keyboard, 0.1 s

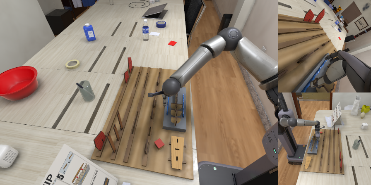R 105 600 522, 1 100 0, 8 0 100, 53, tips 13 -5 104, 12 84 105, 5 36 62, -8 33 56. Base. Camera 711, -4 73 69, 100 5 0

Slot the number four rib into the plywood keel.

> a9 f7 w6 e1 x1
